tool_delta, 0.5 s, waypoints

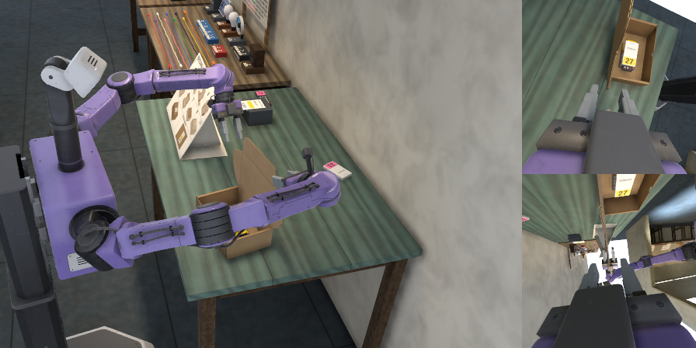R 130 934 1266, -45 44 78, -85 4 -52, 41. L -28 995 1569, 25 83 -50, -88 -2 -48, 40. Base. Camera 1229, 4 59 81, 100 -7 0

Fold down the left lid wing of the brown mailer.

R493494551506498498500 L496500546501500494500 B500500500
